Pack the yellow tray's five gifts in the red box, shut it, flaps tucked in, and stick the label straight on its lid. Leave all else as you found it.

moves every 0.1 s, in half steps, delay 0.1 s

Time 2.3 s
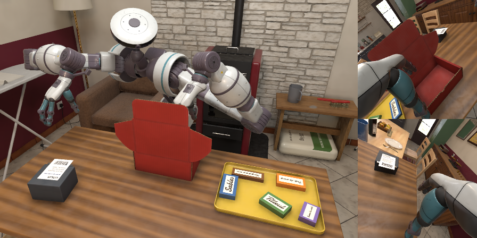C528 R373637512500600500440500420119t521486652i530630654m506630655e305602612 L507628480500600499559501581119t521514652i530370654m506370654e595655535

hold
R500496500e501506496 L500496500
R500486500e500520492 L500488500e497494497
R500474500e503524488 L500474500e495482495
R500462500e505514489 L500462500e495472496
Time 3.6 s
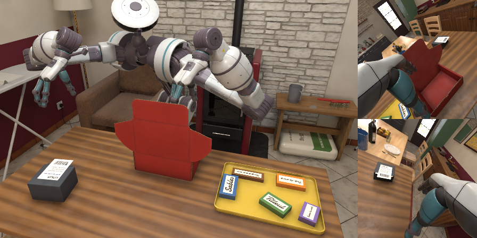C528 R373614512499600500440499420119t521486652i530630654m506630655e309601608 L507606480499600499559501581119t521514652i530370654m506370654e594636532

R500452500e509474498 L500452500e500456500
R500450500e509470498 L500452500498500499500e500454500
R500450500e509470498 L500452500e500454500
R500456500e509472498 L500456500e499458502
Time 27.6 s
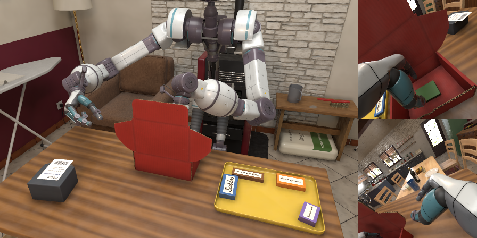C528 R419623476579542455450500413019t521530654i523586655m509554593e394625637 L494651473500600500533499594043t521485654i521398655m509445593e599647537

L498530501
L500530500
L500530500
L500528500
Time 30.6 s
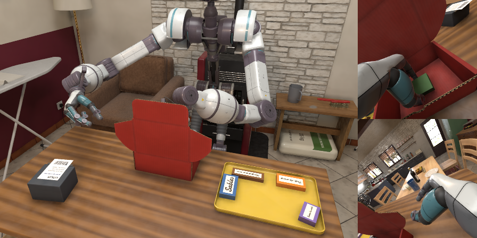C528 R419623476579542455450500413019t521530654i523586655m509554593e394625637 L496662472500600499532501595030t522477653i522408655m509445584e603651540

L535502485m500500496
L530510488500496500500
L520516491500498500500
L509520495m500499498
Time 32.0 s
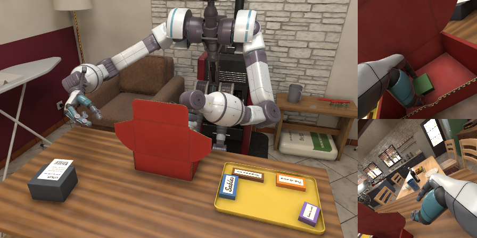C528 R419623476579542455450500413019t521530654i523586655m509554593e394625637 L502666469500600500530500595034t521479653i522406655m509444578e607653542

L500456500t500501500i500499500e496480482
L500428500t500502500i500498500e493470473
L500412500t500506500i500494500m500501503e488464470
L504402499i500494500m500500507e486462469
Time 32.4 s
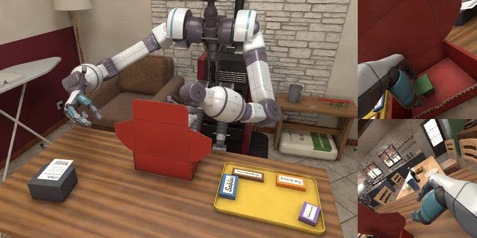C528 R419623476579542455450500413019t521530654i523586655m509554593e394625637 L502656469500600499530501595036t521481653i522404655m509444579e607650539

L514408498500498500500t500503500i500496500m500500507
L549436489502492499500i500499500m500500508
L584466479502484499500m500500507
L609490473502478499500m500501506
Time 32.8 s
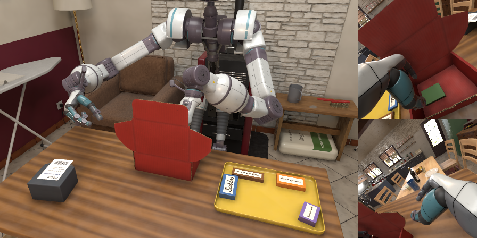C528 R418624476579542455450500413019t521530654i523586655m509554593e394625637 L511640467500600500525500597042t521485653i522400655m509445589e609643534

L615500472500478500500
L615502472499480498500e578498513
L612506470499480498500e578496513
L611504467501478497500e571494513
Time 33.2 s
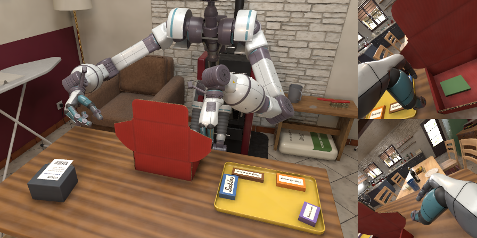C528 R419623476579542455450500413019t521530654i523586655m509554593e394625637 L534640462500600499510501599042t521485653i522400655m509446592e624643537

L609508461502478499500e562496516
L606508449500472500500e550492511
L601512440500466500500
L591516431499460498500
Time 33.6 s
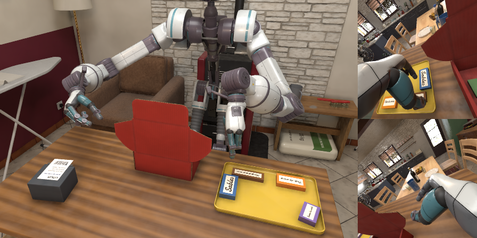C528 R419623476579542455450500413019t521530654i523586655m509554593e394625637 L555642452499600500491500600042t521485653i522400655m509446593e635642540

L584516423499458498500
L581518417499458498500
L580516416499458498500
L580516416499458498500e489476478
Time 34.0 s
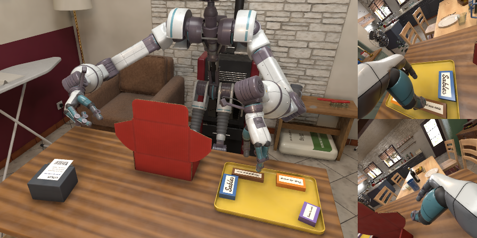C528 R419623476579542455450500413019t521530654i523586655m509554593e394625637 L572645437499600501463499593042t521485653i522400655m509446593e634640538

L581516417499458496500e486472477
L581518417497458497500e481470474
L579518418497458499500e474470473
L578518416497458499500e469466468
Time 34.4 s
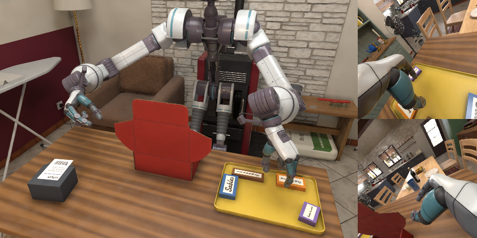C528 R419623476579542455450500413019t521530654i523586655m509554593e394625637 L589648420499600501438499579042t521485653i522400655m509446593e630634533

L579518418497458497500e464460465
L569522426497462497500e462462468
L554528441497470499500
L531536465497482499500
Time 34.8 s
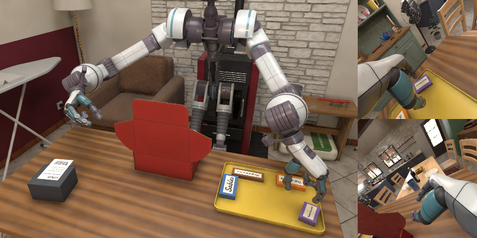C528 R419624476579542455450500413019t521530654i523586655m509554593e394625637 L603653406499600501420498560041t521485653i522400655m509446593e623626526

L510534486
L499524498
hold
L500500500
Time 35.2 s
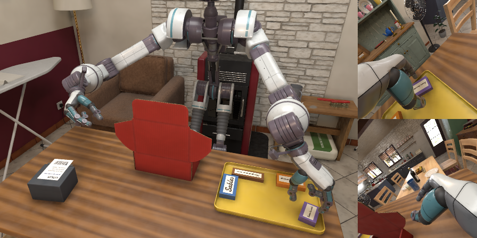C528 R419623476579542455450500413019t521530654i523586655m509554593e394625637 L604658404499600500418499558041t521485653i522400655m509446593e622627526

hold
hold
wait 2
L502504499
L504508499
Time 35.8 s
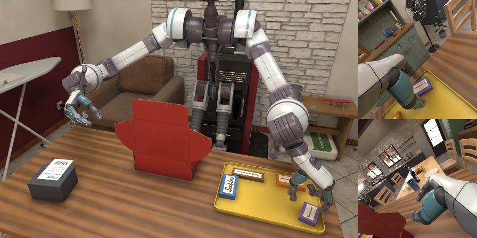C528 R419623476579542455450500413019t521530654i523586655m509554593e394625637 L604658404500600500418500558041t521485653i522400655m509446593e622627526

L504512499501500497500
L502512499
L500512500
L500512500
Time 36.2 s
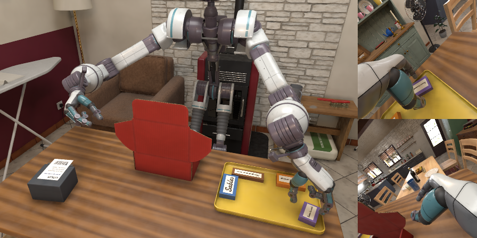C528 R419623476579542455450500413019t521530654i523586655m509554593e394625637 L605660404501600500418500558041t521485653i522400655m509446593e622628526

L500512500
L500512500
L502514499
L500512500
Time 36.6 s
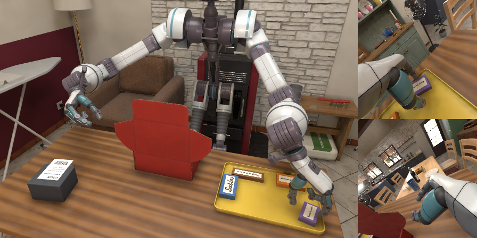C528 R419623476579542455450500413019t521530654i523586655m509554593e394625637 L605663404501600500418500558041t521485653i522400655m509446593e621629527

L500510500
hold
hold
hold
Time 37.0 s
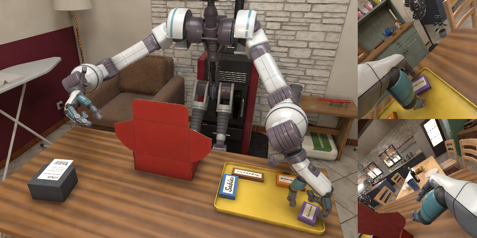C528 R419623476579542455450500413019t521530654i523586655m509554593e394625637 L605664404501600500418500558042t521485653i522399655m509446593e621629527

L495500504499500503500i500501500
L490500507
L487500511
L485500511
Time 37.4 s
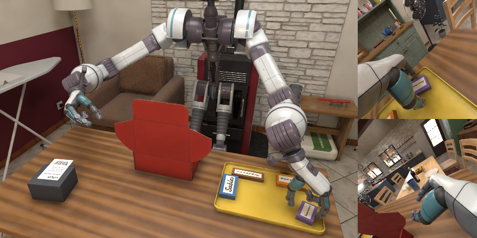C528 R419623476579542455450500413019t521530654i523586655m509554593e394625637 L603664405500600500418500558041t521485653i522400655m509446593e622630528

L485500511
L486500509
L500500500
L513500489
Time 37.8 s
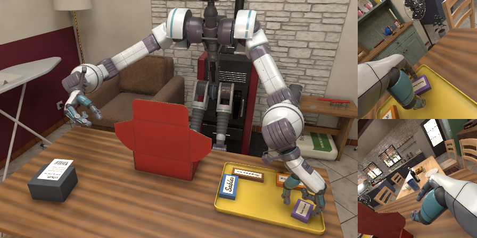C528 R419623476579542455450500413019t521530654i523586655m509554593e394625637 L601664406500600500418500558041t521485653i522400655m509446593e621631528

L519504488
L514508491
L505512496
L502512499
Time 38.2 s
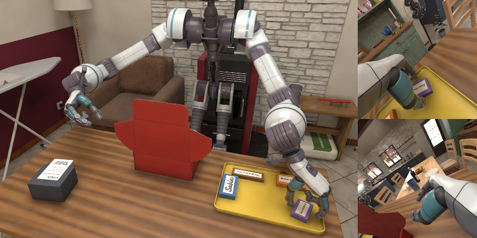C528 R419623476579542455450500413019t521530654i523586655m509554593e394625637 L604665404500600500418500558041t521485653i522400655m509446593e621630528

hold
hold
hold
hold
hold
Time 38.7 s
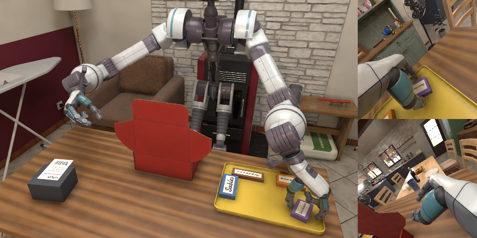C528 R419623476579542455450500413019t521530654i523586655m509554593e394625637 L604666405500600500418500558041t521485653i522400655m509446593e621631528

Lt500497500i500503500
Lt500495500i500505500
Li500505500
Lt500501500i500505500
Li500505500
Li501506500
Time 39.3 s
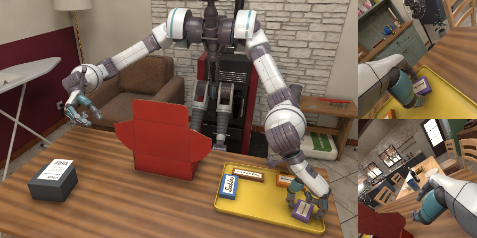C528 R419623476579542455450500413019t521530654i523586655m509554593e394625637 L604666405500600500418500558035t521482653i522406655m509446593e621631528

Li501506500
Li501506500
Li500506500
Li500506500
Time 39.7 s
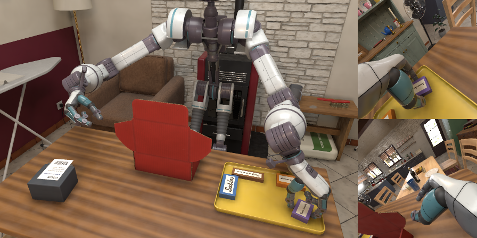C528 R419623476579542455450500413019t521530654i523586655m509554593e394625637 L604666405500600500418500558033t521483653i523413655m509446593e621631528

Lt500497500i500502500
Lt500491499i501505498m500500499
Lt501486498i502510497m500500496
Lt501484498i502514496
L500490500m500500496
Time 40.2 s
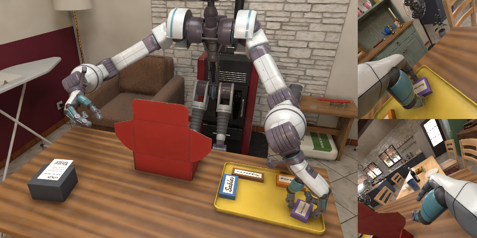C528 R419623476579542455450500413019t521530654i523586655m509554593e394625637 L604666405500600500418500558030t521481653i523416655m509446591e621631528

L500470500i502515497m500500496
L497448503t501485498m500500496e507480489
L490430509m500500496e509476489
L475432527500510500500
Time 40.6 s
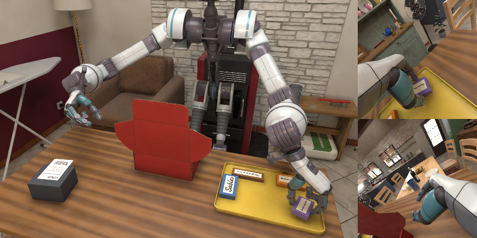C528 R419623476579542455450500413019t521530654i523586655m509554593e394625637 L604661405500600500418500558030t522481653i523416655m509446586e622629527

L453450549502526499500m500500496
L433470568503538501500
L422480578503544501500
L419480583503544501500m500499498e535534531
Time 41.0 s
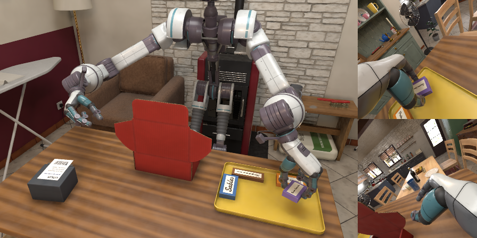C528 R419624476579542455450500413019t521530654i523586655m509554593e394625637 L596651413500600499428500569030t522481653i523416655m509446581e627632530

L416482586503544501500e530528528
L417482583503542501500e522524524
L416482584503544501500e516522522
L416484584503544501500e512520517
